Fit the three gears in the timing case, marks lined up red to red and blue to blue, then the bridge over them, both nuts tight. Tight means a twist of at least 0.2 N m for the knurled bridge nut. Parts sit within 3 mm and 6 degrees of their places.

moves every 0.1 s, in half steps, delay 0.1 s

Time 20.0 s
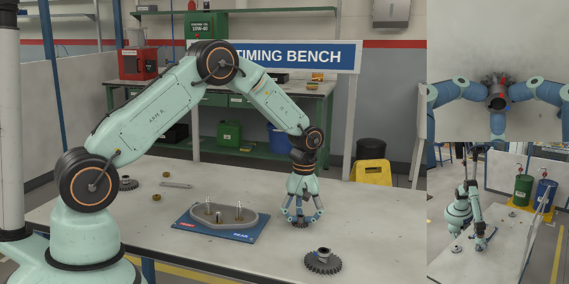C517 R559644513499600500419500559025t500479631i518510632m482510631e496528486

R500492500t500508496i489494494m511494494
R500484500
R500474500
R500464500
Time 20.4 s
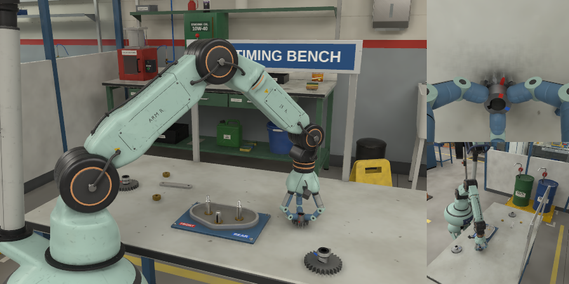C517 R559641513499600500419500559023t500481631i517509631m483509631e495527486

R496446498500506500500
R486432500500518500500
R460430499500544500500
R436432500497568500500
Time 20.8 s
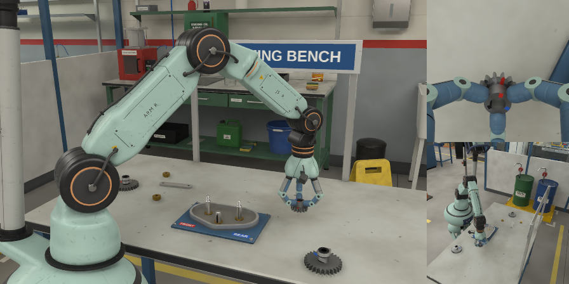C517 R555628513500600501431500572023t500481631i517509631m483509631e488518483

R418446501497582500500
R407460501499590501500
R398470497499592501500
R398482497499590501500
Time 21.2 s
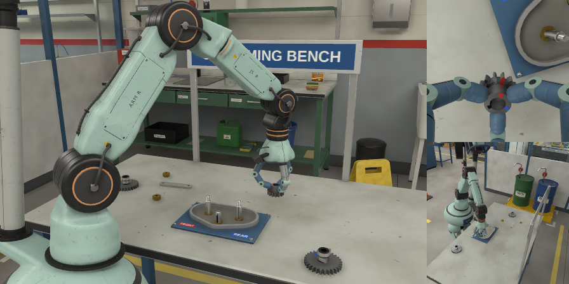C517 R536618513501600500489500599023t500481631i517509631m483509631e472505479

R397490499499592501500
R395496500499594501500
R401504500501592501500
R408512499501592501500
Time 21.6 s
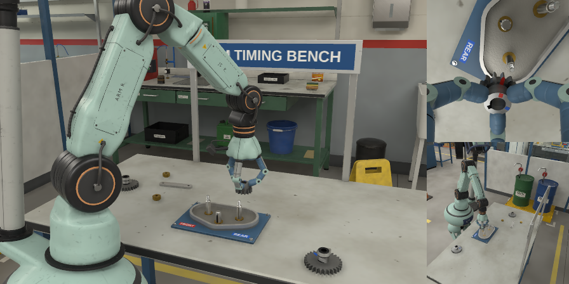C517 R513617513501600500556499583023t500481631i517509631m483510631e458498475

R426520498499592501500
R446522499499586501500
R470520501500566503500
R486516500501548501500
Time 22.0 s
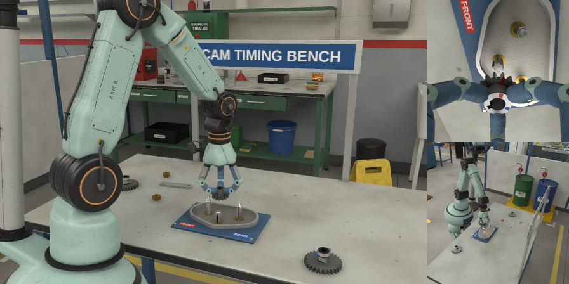C517 R501622513500600500594500534023t500481631i517509631m483510631e454496475

R496510498500524500500
hold
hold
hold
R501500507501502501500
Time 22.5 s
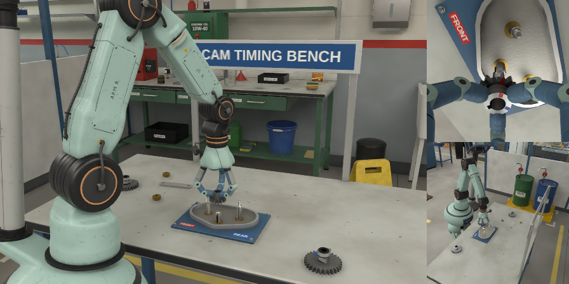C517 R500623513500600500597500524023t500481631i517509631m483510631e455496475

R503504511501504501500
R501508507501504501500
R500512503
R500520500
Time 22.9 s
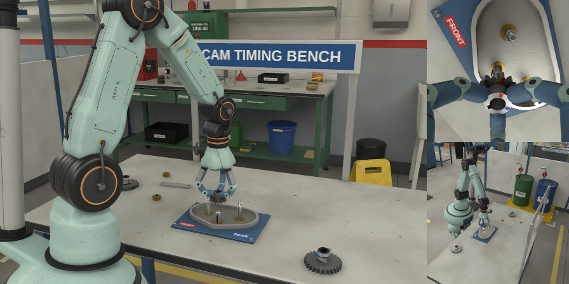C517 R501625514499600501598500521023t500481631i517509631m483510631e456497477

R499526499
R500524500
R500522500
R500516500
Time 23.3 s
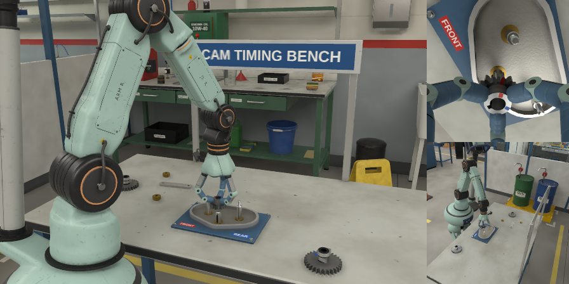C517 R501630514499600501598501521023t500481631i517509631m483510631e459499479

R500512500
R500510500
R500510500
R500510500
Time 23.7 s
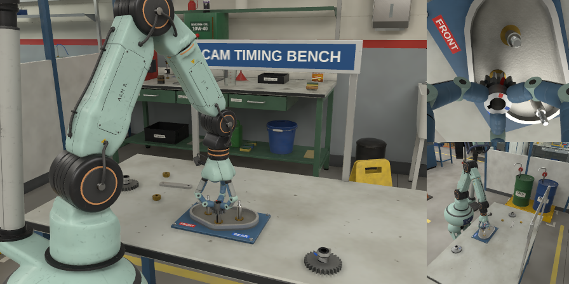C517 R501633514499600501598501521023t500481631i517509631m483510631e461500481

R500512500
R500514500
R500514500
R500516500
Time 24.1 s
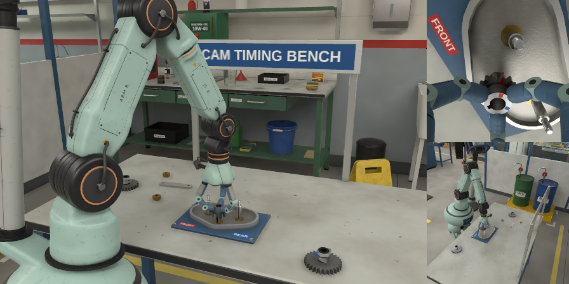C517 R501636514499600501598501522023t500481631i517509631m483510631e463502482

R500516500
R500514500
R500510500
R500508500
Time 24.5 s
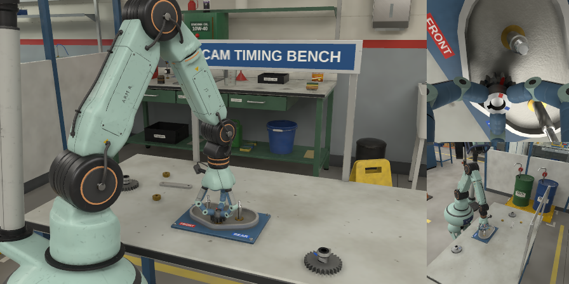C517 R501639514499600501598501522023t500481631i517509631m483509631e465503484

hold
R500502500
hold
hold
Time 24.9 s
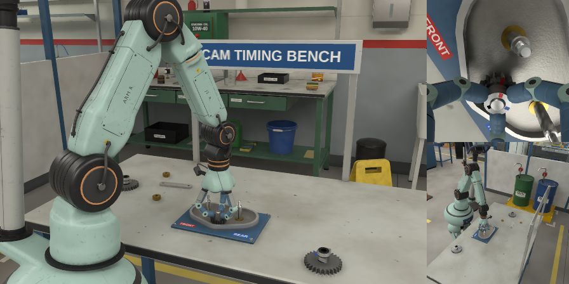C517 R501640514499600501598500521023t500481631i517509631m483510631e465504484

hold
Rt500504498i495497497m505497497
Rt500499500i499500500m501500500
Rt500498500i502501500m498501500
Rt500496500i503502500m496502500
